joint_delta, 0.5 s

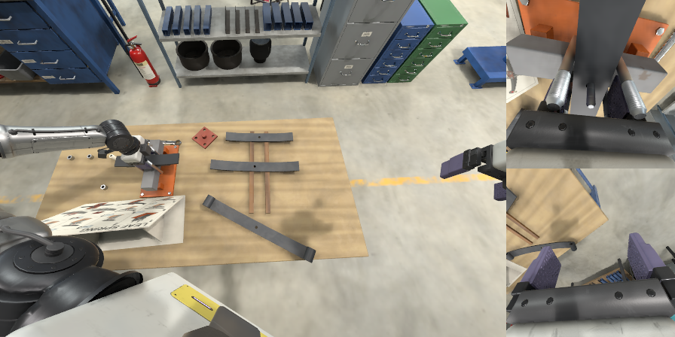R joints 115 54 -112 99 -76 87 -139, 530 -330 1237, 0 0 -100, 0 -100 0, 94. L joints 27 94 -69 111 76 -50 -37, 287 542 942, 0 0 -100, 86 50 0, 54. Torso joints 471. Base. Camera 211 26 1595, 33 17 -93, 46 -89 0

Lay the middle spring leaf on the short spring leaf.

L510526515523521482493501 B500500500
